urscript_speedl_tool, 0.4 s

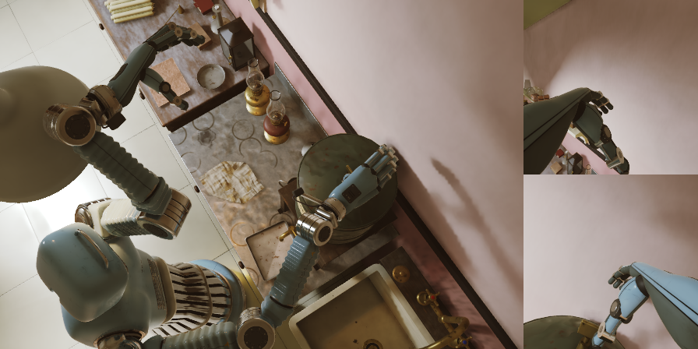R 218 1137 377, 22 82 52, 73 -50 47, 108, tips 16 23 126, 25 155 127, 7 155 127, -11 156 122, -28 156 103. L -184 749 447, 73 68 -3, -20 18 -96, 108, tips 16 -23 126, 25 -155 127, 6 -155 127, -11 -156 122, -28 -156 103. Camera 1851, -5 95 30, 100 5 0

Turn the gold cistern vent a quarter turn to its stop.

speedl(in_tool([-0.003, 0.003, 0.008, 0.00, -0.01, 0.02]), a=5) # right
rq_move(0) # right
set_thumb([0.000, 0.000, 0.000]) # right
set_index([0.000, 0.000, 0.000]) # right
set_middle([0.000, 0.000, 0.000]) # right
set_ring([0.000, 0.000, 0.000]) # right
set_little([0.000, 0.000, 0.000]) # right
speedl(in_tool([0.001, 0.001, 0.001, 0.00, 0.00, 0.00]), a=5) # left
rq_move(0) # left
set_thumb([0.000, 0.000, 0.000]) # left
set_index([0.000, 0.000, 0.000]) # left
set_middle([0.000, 0.000, 0.000]) # left
set_ring([0.000, 0.000, 0.000]) # left
set_little([0.000, 0.000, 0.000]) # left
